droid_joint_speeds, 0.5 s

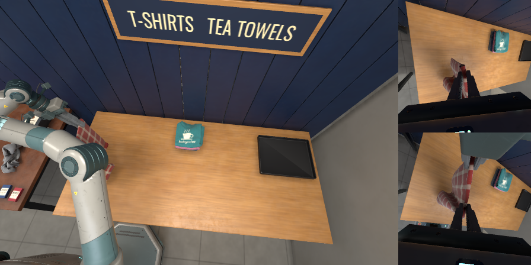R joints 126 -6 -103 79 -65 102 -115, 552 74 1174, 15 -36 -92, 20 -90 39, 11. L joints 103 31 -77 80 -68 91 66, 673 101 1175, 2 -41 -91, 20 -89 40, 13. Torso joints 682. Base. Camera 278 -496 1970, 47 2 -88, 10 -99 4

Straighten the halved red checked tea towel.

[0.01, 0.00, 0.00, -0.01, 0.01, 0.00, -0.01, 0.99, 0.01, 0.00, 0.00, 0.00, 0.00, 0.00, 0.00, 0.95, 0.000, 0.000, 0.000, 0.000]
